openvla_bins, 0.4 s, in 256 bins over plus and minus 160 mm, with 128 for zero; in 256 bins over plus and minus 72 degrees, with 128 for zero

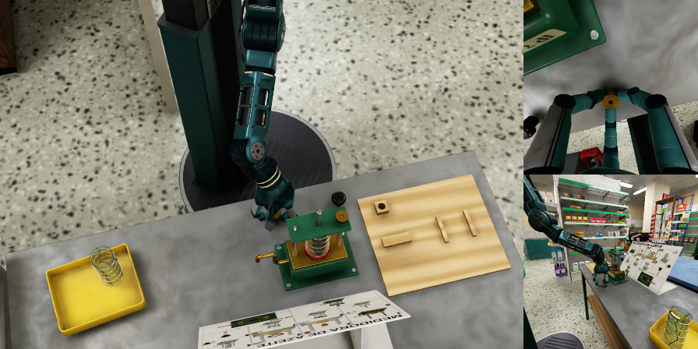R 34 94 1830, 3 48 88, -80 -52 31, 22, tips 0 -19 152, 17 10 152, -16 9 152. Base. Camera 1668, -4 -48 -88

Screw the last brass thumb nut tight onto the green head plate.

126 101 78 128 128 128 12 128 129 127 127 127 127 129 127 128 128 128 128
